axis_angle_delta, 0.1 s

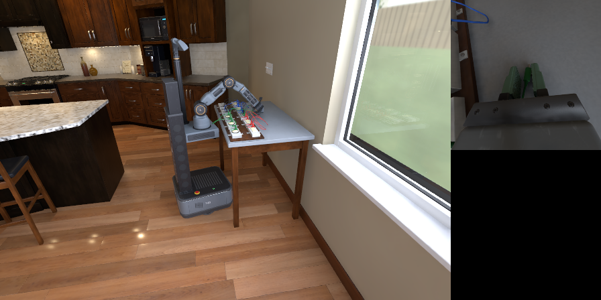R 623 42 850, 41 78 -47, 88 -47 -1, 22. Base. Camera -354 -1822 1499, 29 85 -45, 94 -34 -4

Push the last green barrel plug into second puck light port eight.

position: -0.1 0.3 -0.7; rotation: 0.13 0.15 0.98 0.1
base: 0.0 0.0 0.0
